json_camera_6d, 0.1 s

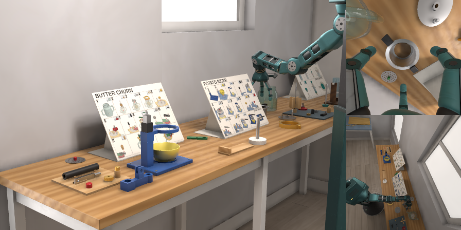R 506 -107 2636, 1 98 21, -35 20 -91, 133, tips 0 -75 152, 65 37 153, -65 37 153. Base. Camera 567, 0 -98 -21
{"arm": {"position": [0.506, -0.107, 2.636], "rotation": [0.936, 0.068, -0.347, -0.353, 0.197, -0.915], "gripper": 0.133, "thumb": [0.000, -0.075, 0.152], "index": [0.065, 0.037, 0.153], "middle": [-0.065, 0.037, 0.153]}, "base": [0.000, 0.000, 0.000]}

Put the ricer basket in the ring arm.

{"arm": {"position": [0.502, -0.093, 2.639], "rotation": [0.937, 0.077, -0.339, -0.348, 0.193, -0.917], "gripper": 0.133, "thumb": [0.000, -0.075, 0.152], "index": [0.065, 0.038, 0.153], "middle": [-0.065, 0.038, 0.153]}, "base": [0.000, 0.000, 0.000]}
